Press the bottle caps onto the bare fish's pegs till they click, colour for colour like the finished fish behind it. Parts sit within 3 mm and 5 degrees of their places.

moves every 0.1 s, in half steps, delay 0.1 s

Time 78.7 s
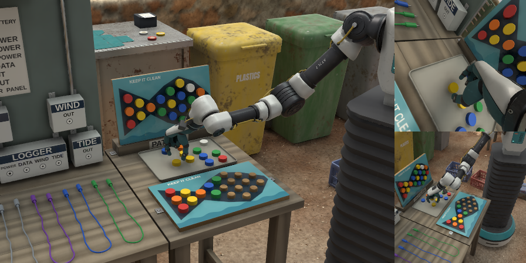C526 R482703620500600500416500554027t515518624i515576625m507543574r490541566l479539560e579657638

R503498501t499505500i500495500
R503510501
R504524500t500504500i500495500
R504526500t500504500i500495500
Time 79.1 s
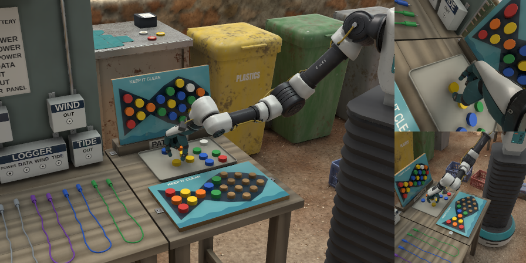C526 R482704620500600500416500554021t515521624i515572625m507543574r490541566l479539560e579657638

R503518501i500495500
R502510499t500503500i500495500
Rt500503500i500495500
R503496498498500501500t500504500i500495500
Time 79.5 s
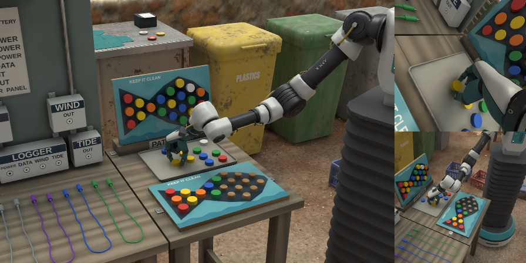C526 R482708620500600500416500555016t515524624i515568625m507543574r490541566l479539560e580658636

R504490500t500502499i500497499
R504476500t501508498i502492497m500500498r500500498l500500498
R507462496t501513497i502487496m500500497r500500497l501500497
R519456481t501514497
